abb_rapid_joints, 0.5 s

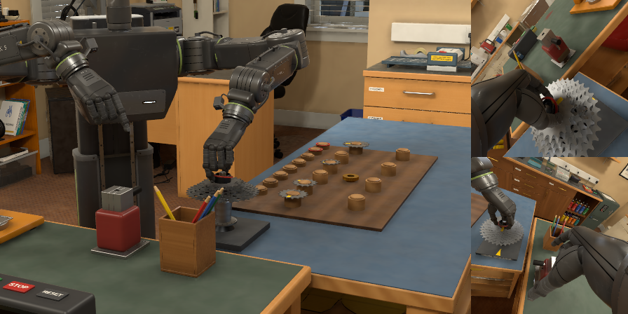R joints 100 49 -84 95 96 -62 30, 571 -139 248, -11 27 -96, 92 39 0, 58, tips 12 -9 104, 12 87 104, 5 37 62, -8 34 55, -18 32 50. L joints 99 31 -104 80 108 -46 -14, 608 67 128, 0 0 -100, -54 84 0, 16, tips 13 -18 104, 13 -57 104, 5 -36 60, -8 -34 54, -17 -33 49. Torso joints 704. Base. Camera 1976 -427 557, -90 35 -26, 36 93 -1
T_ROB_R: MoveAbsJ [100.0,49.1,-84.2,94.9,95.7,-62.4,30.2], vmax, fine, tool0;
T_ROB_R: g_MoveTo 58.0;
T_ROB_R: Set_thumb [12.4,-8.6,103.8];
T_ROB_R: Set_index [12.4,87.2,104.1];
T_ROB_R: Set_middle [5.3,36.6,62.1];
T_ROB_R: Set_ring [-8.1,33.6,55.5];
T_ROB_R: Set_little [-18.3,32.5,49.6];
T_ROB_L: MoveAbsJ [99.2,31.5,-104.4,79.9,107.8,-45.7,-14.5], vmax, fine, tool0;
T_ROB_L: g_MoveTo 15.7;
T_ROB_L: Set_thumb [13.2,-18.4,104.0];
T_ROB_L: Set_index [13.4,-57.0,104.1];
T_ROB_L: Set_middle [5.1,-36.4,59.8];
T_ROB_L: Set_ring [-8.4,-33.7,53.6];
T_ROB_L: Set_little [-17.4,-32.8,48.5];
Set_torso [704.3];
Set_base [0.0,0.0,0.0];

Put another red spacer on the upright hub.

T_ROB_R: MoveAbsJ [100.0,49.0,-84.2,94.7,95.8,-62.4,30.0], vmax, fine, tool0;
T_ROB_R: g_MoveTo 58.4;
T_ROB_R: Set_thumb [12.4,-8.7,104.1];
T_ROB_R: Set_index [12.5,87.3,104.1];
T_ROB_R: Set_middle [5.3,36.6,61.3];
T_ROB_R: Set_ring [-8.1,33.6,55.6];
T_ROB_R: Set_little [-17.4,32.5,49.2];
T_ROB_L: MoveAbsJ [99.0,31.3,-104.3,79.6,107.9,-45.7,-14.7], vmax, fine, tool0;
T_ROB_L: g_MoveTo 13.5;
T_ROB_L: Set_thumb [12.3,-20.7,104.0];
T_ROB_L: Set_index [12.4,-58.0,105.4];
T_ROB_L: Set_middle [5.2,-37.5,56.6];
T_ROB_L: Set_ring [-8.3,-33.7,50.7];
T_ROB_L: Set_little [-17.5,-33.9,45.2];
